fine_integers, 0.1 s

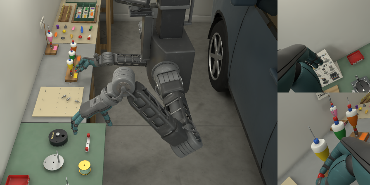R 460 -390 111, 78 27 -56, 31 -95 -3, 2, tips 15 34 125, 16 58 125, 7 44 66, -10 42 58. L 382 529 551, 0 0 -100, -100 0 0, 96, tips 15 12 123, 21 -106 124, 4 -106 125, -13 -107 122. Base. Camera 375 1339 1389, -14 -75 -65, -99 15 4
45982,-38965,11145,-26002,-3903,-13709,219,1529,3389,12451,1620,5786,12532,667,4428,6604,-979,4211,5805,38208,52878,55121,22203,-22222,4,9600,1501,1197,12309,2112,-10564,12424,399,-10618,12530,-1257,-10691,12154,0,0,0

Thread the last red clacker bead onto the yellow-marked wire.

45442,-41113,12363,-24560,-3820,-15700,0,1614,4007,12262,1681,5267,12353,663,4428,6615,-978,4163,5812,38191,52892,55141,22206,-22228,-1,9600,1500,1196,12309,2112,-10564,12424,399,-10617,12530,-1257,-10692,12154,0,0,1
